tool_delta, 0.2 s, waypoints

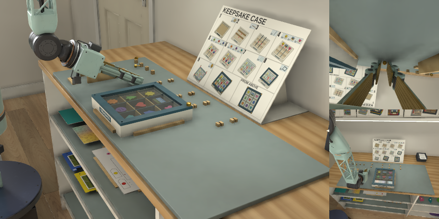R -109 509 1339, 76 50 42, -48 0 88, 21. Base. Camera 546, 0 43 91, 100 0 0

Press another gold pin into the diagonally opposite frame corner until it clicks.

R501500500500500500490
